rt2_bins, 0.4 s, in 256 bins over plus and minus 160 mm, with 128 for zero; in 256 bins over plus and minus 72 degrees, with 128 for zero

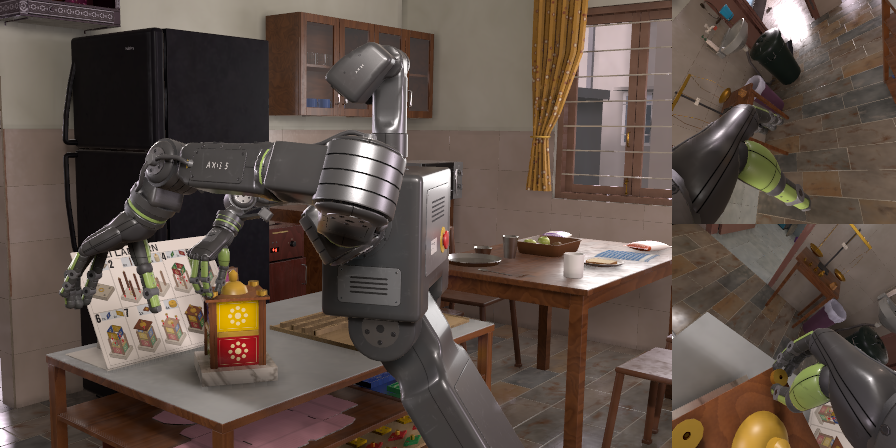R 469 -193 212, 0 0 -100, 35 94 0, 15, tips 15 31 124, 25 61 126, 6 62 125, -10 43 56, -22 42 51. L 313 399 326, 0 0 -100, -100 0 0, 96, tips 15 12 123, 21 -106 124, 4 -106 125, -13 -107 122, -28 -104 102. Base. Camera -312 1326 574, 31 -94 -12, -95 -31 1

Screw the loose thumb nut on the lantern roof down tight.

0 127 128 127 128 128 74 254 128 128 128 128 128 128 128 128 128 128 128 128 128 128 128 128 128 128 128 128 128 0 128 128 128 128 128 128 128 128 128 128 128 128 128 128 128 128 128 128
